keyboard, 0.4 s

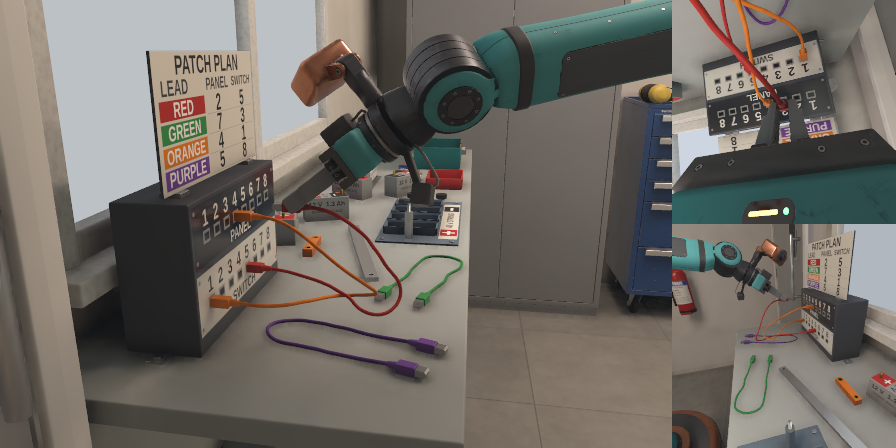R -50 170 710, -77 61 21, -26 0 -97, 14. Camera 349, -1 27 96, 100 2 0

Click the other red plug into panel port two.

> a33 f22 s3 q1 x14
